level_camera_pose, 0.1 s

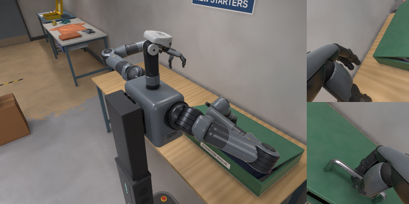R 364 843 944, -8 100 -6, 83 10 54, 0, tips 17 43 121, 24 52 123, 6 50 122, -13 54 120. L 129 653 1405, 9 100 0, -100 9 3, 72, tips 16 -3 124, 28 -91 124, 6 -91 124, -17 -91 121. Base. Camera 1076, -3 56 83, 100 6 0
R591711486492600494583510554000t500500500i500500500m500500500r500500500 L532663601509600500400509503072t500500500i500500500m500500500r500500500 B500500500

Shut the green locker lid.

R590715485493600495583509554000t503516493i499488494m500498499r500498499
